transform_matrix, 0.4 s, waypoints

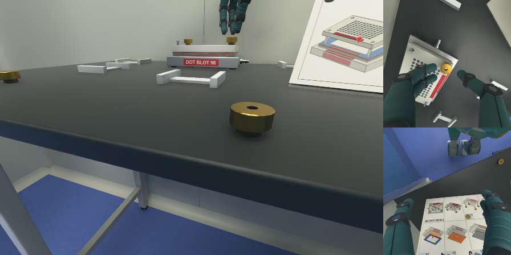R 330 -171 257, 0 0 -100, 0 100 0, 126, tips 0 -75 146, 12 74 147, -12 74 147. L 571 283 94, 1 1 -100, -68 -74 -1, 38, tips 0 28 145, 12 -28 146, -12 -27 146. Base. Head 40 25. Camera 156 59 51, 69 58 -42, 64 -77 0
right matrix: -1.000 0.000 0.000 0.330 0.000 1.000 0.000 -0.171 0.000 0.000 -1.000 0.257; gripper: 0.126; thumb: 0.000 -0.075 0.146; index: 0.012 0.074 0.147; middle: -0.012 0.074 0.147
left matrix: 0.735 -0.678 0.007 0.571 -0.678 -0.735 0.012 0.283 -0.002 -0.014 -1.000 0.094; gripper: 0.038; thumb: 0.000 0.028 0.145; index: 0.012 -0.028 0.146; middle: -0.012 -0.027 0.146
base: 0.000 0.000 0.000
head: 0.698 0.437

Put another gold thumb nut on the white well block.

left matrix: 0.735 -0.678 0.001 0.571 -0.678 -0.735 0.005 0.283 -0.002 -0.005 -1.000 0.127; gripper: 0.039; index: 0.012 -0.027 0.147; middle: -0.012 -0.028 0.146
